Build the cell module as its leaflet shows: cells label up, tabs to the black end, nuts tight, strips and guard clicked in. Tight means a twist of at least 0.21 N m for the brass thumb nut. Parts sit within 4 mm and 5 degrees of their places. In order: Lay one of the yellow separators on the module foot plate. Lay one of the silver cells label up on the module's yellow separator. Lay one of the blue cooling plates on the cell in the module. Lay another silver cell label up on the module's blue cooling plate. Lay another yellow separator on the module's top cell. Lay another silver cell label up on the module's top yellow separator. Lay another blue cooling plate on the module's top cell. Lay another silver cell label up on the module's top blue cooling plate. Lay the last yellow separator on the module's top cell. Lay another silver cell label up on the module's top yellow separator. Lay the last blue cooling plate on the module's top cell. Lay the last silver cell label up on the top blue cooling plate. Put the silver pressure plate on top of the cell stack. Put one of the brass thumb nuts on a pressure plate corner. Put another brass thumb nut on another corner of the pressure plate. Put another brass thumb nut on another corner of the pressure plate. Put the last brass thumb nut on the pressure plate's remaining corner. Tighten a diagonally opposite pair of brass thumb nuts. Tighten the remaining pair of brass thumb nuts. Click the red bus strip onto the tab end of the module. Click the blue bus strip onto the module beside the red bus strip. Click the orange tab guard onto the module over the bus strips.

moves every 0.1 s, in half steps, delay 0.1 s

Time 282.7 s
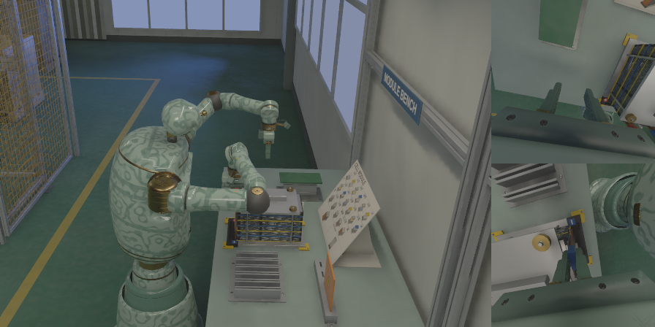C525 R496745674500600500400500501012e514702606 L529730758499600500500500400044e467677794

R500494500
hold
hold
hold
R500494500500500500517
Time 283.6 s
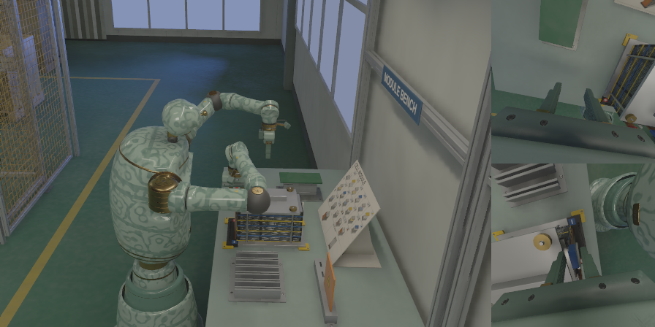C525 R496744674500600500400500501029e514702606 L529730758499600500500500400044e467676794

R500470498
R510444493
R542450469
R574472443
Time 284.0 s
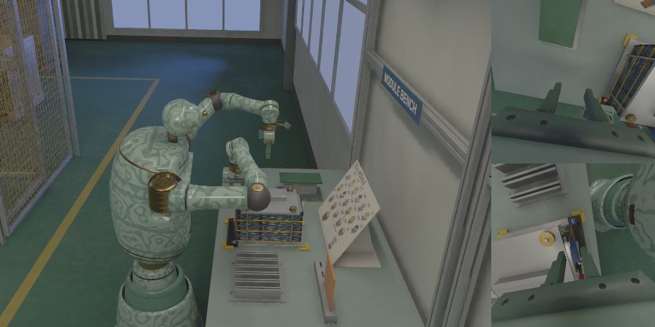C525 R498736673500600500400500501029e514695602 L529730758499600500499500400044e467676794

R593484430
R595488426
R593490426
R591494422
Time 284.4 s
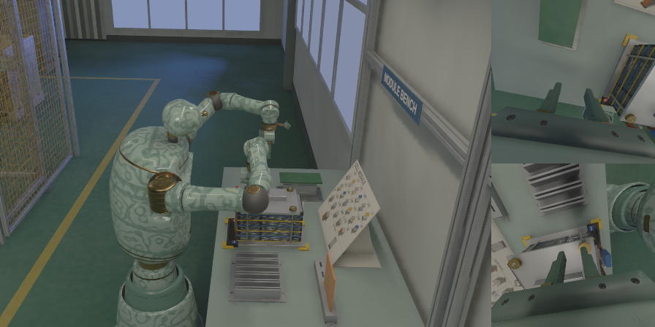C525 R519733658500600500400500501029e510691586 L529730758499600500499500400044e467676794

R586498415
R580502409
R574506405
R569510400
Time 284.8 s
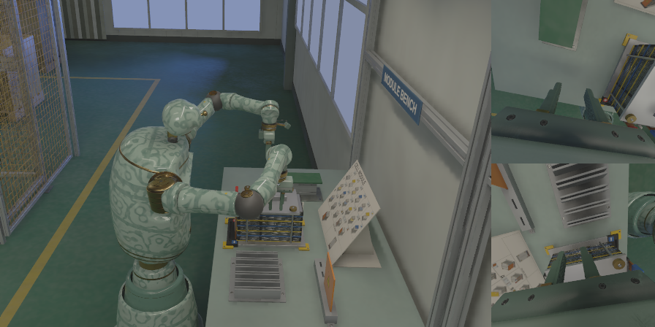C525 R537733639500600500400500501029e505689574 L529730758499600500499500400044e467676794

R565514398
R563514396
R563514396
R563514398
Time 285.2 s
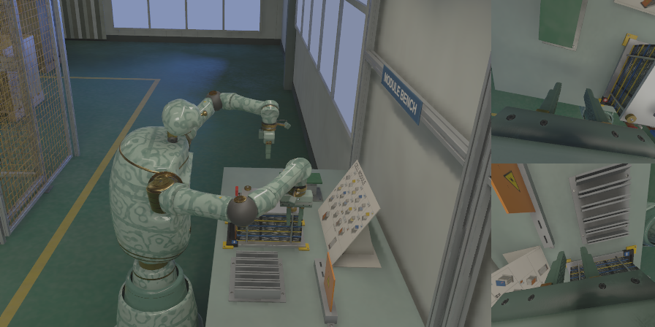C525 R552736617500600500400500501029e501690566 L529730758499600500499500400044e467676794

R563514398
R563514398
R563514398
R561516400498498498500
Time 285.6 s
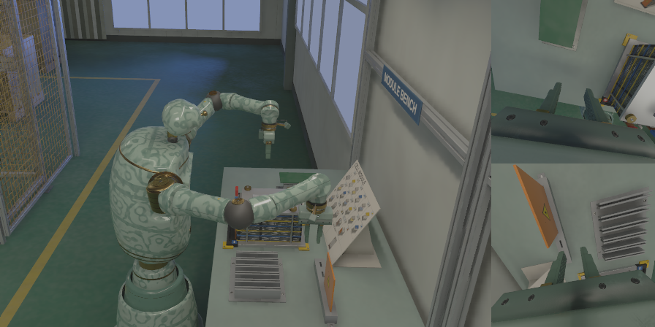C525 R567739594500600500400500501029e501690566 L529730758499600500500500400044e467676794

R547528423
R533540448
R518550473
R507550492
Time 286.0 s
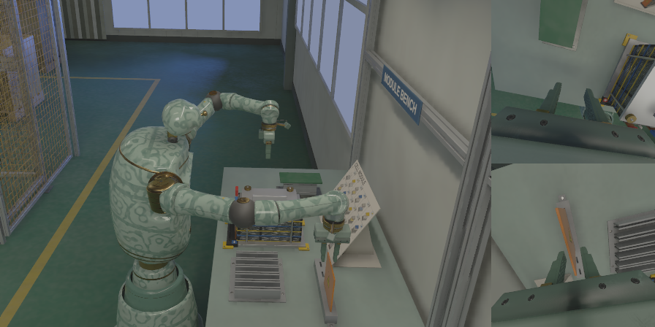C525 R576746579500600500400500500029e504694571 L529730758499600500499500400044e467676794

R500532500
hold
R498500502500500500500
hold
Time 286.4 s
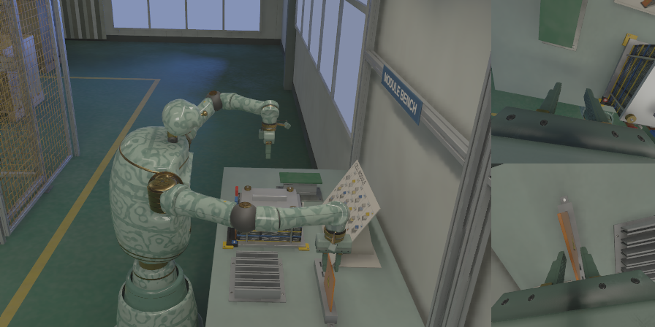C525 R576752579500600500400500500029e504697571 L529730758499600500499500400044e467676794

hold
R500498500500500500472
hold
hold
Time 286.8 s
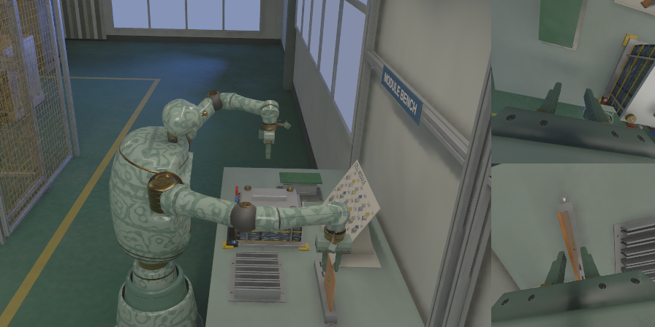C525 R576751579500600500400500500008e504697571 L529730758499600500499500400044e467676794

R498500500
R498496500
R498474500
R496446502
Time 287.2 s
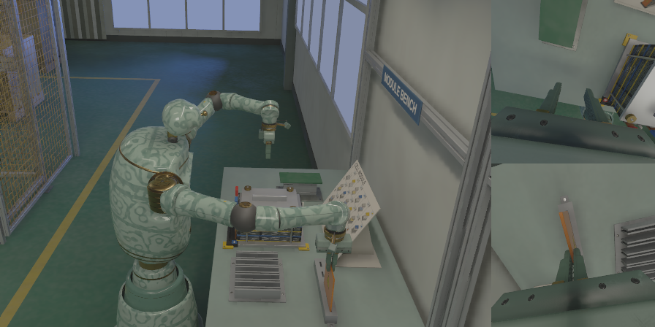C525 R577750579500600500400500500004e504696571 L530730758499600500499500400044e467677794

R487432509500498500500
R475436520500492500500
R449458545500484502500
R427480567500476502500
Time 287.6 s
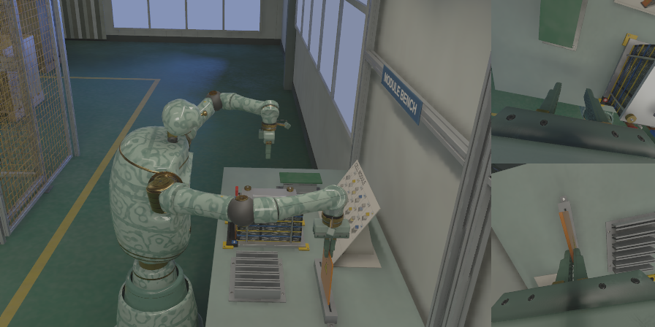C525 R571737584501600499400500494004e501689566 L529730758499600500499500400044e467676794

R415490577502472500500
R413492577502470502500
R413492579502470502500
R413492580502470502500
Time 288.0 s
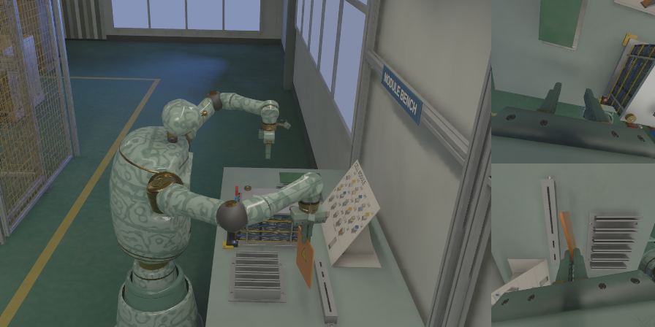C525 R552736601501600499404501472004e494689558 L529730758499600500499500400044e467676794

R413492579500470502500
R413492579500472502500
R413494579502472502500
R413494579502474502500
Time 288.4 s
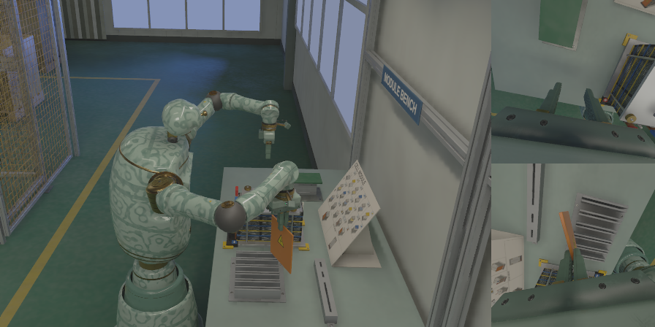C525 R533734618501600499412501452004e494688557 L529730758499600500500500400044e467676794

R411494578500480502500
R411494578500488500500
R411496576502500500500
R407498574502512502500
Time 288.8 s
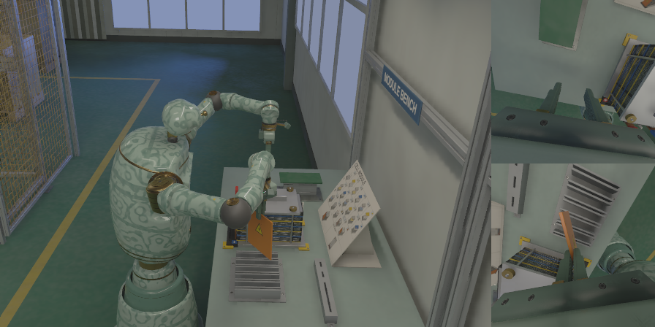C525 R514733634502600499417501445004e499688564 L529730758499600500499500400044e467676794

R409502574502522502500
R411502576502530502500
R422504583502534502500
R436506590502536502500
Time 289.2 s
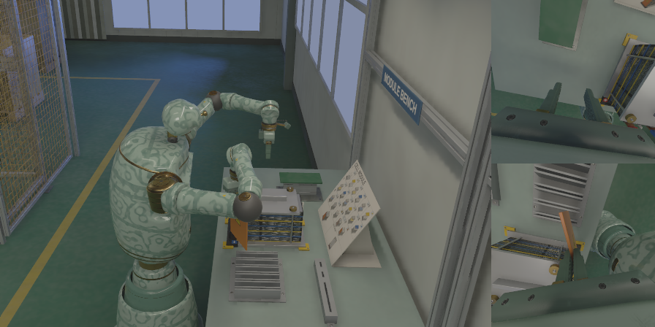C525 R495734650501600499407501463004e509691581 L529730758499600500500500400044e467676794

R454510597502534500500
R471512602502532500500
R483512603502532502500
R494514598502528500500
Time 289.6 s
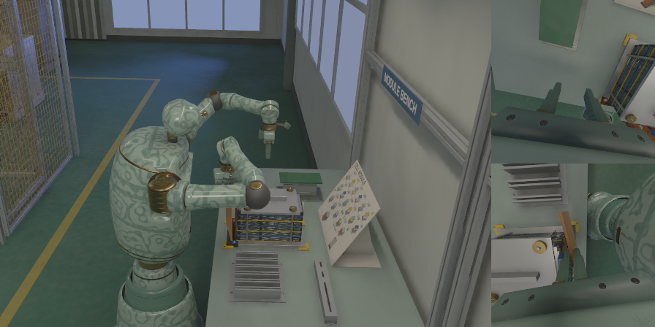C525 R488737672501600499401500488004e514694606 L529730758499600500499500400044e467676794

R501526580502522500500
R504536558502516500500
R508538535502508500500
R509534517
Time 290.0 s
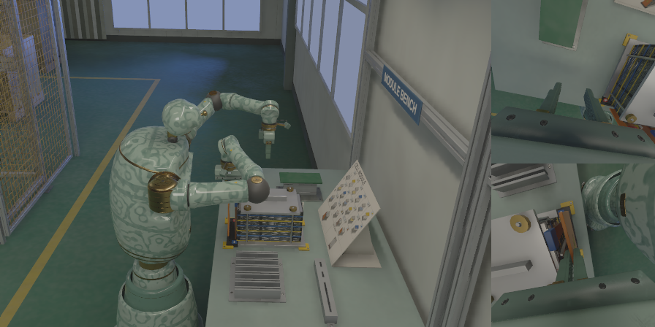C525 R489744685501600500400501500004e514699618 L529730758499600500499500400044e467676794

R506520506502502500500
hold
R498498500
hold
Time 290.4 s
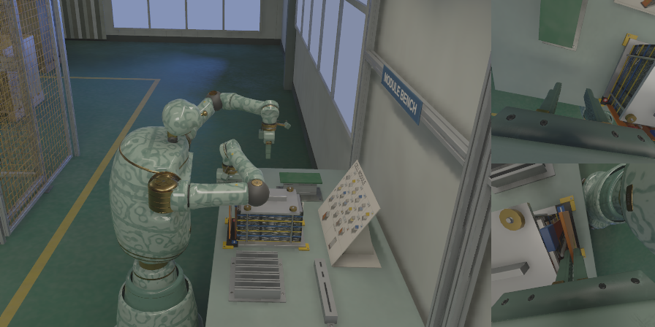C525 R489747686500600500400500501004e514701618 L529730758499600500499500400044e467676794

hold
R498502500
R500504500500498500500
R500506500
R498506500
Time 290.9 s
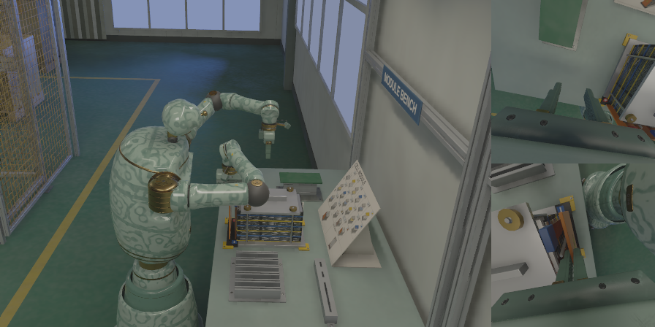C525 R490747686500600500400500500004e514702618 L529730758499600500499500400044e467676794

R498506500
R498506500e500514498
R500508500
R500508500
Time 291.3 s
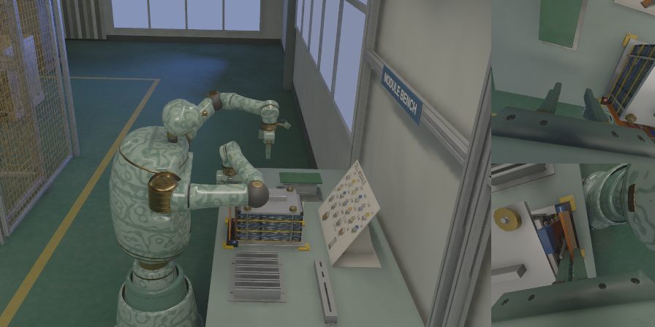C525 R489749686500600501400500500004e513704618 L529730758499600500499500400044e467676794

hold
hold
hold
R498506498
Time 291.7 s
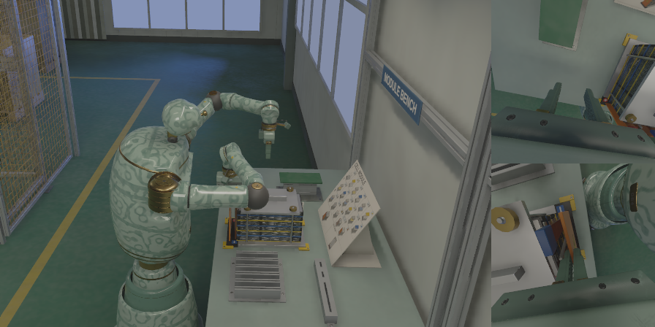C525 R490750686500600500400500500004e513704618 L529730758499600500500500400044e467676794

R498514498
R498518500
R498520500
hold
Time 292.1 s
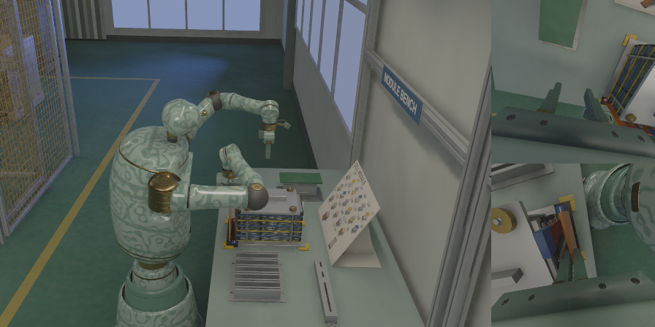C525 R490752686501600500400501500004e513705618 L529730758500600500499500400044e467676794

hold
R498506500
R498494500
R498490500
hold
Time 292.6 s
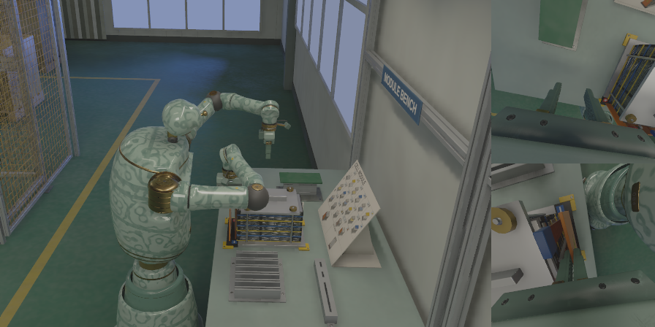C525 R490752686500600500400500500004e513705618 L530730758499600500499500400044e467677794

hold
hold
R498492500500500500510
R498492500500500500509
